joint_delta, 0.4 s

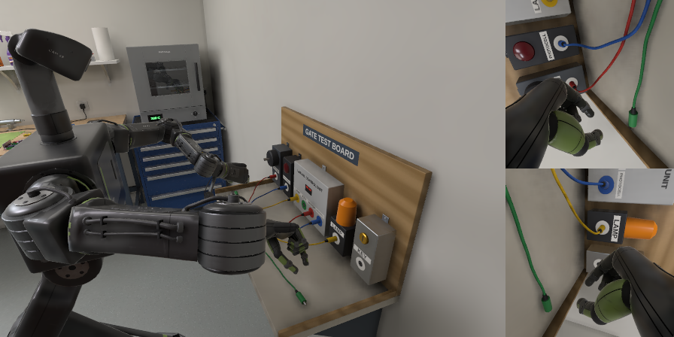R joints 96 35 -121 118 26 -92 60, 508 -228 77, 27 -72 -64, 94 34 2, 11, tips 15 28 124, 15 65 125, 6 44 74, -10 40 66, -22 39 60. L joints 76 48 -98 120 16 -93 32, 501 273 74, 26 78 -57, -91 39 12, 11, tips 15 -29 124, 15 -65 125, 6 -44 74, -10 -40 66, -21 -39 60. Torso joints 432. Base. Camera 250 -684 585, 28 86 -42, 94 -33 -4

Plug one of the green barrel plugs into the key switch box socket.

R440480521438544410575499t500501500i500500500m500500500r500500500l500500500 L444464513469472410650499t500500500i501500500m500500500r500499499l500500500 T501 B500500500
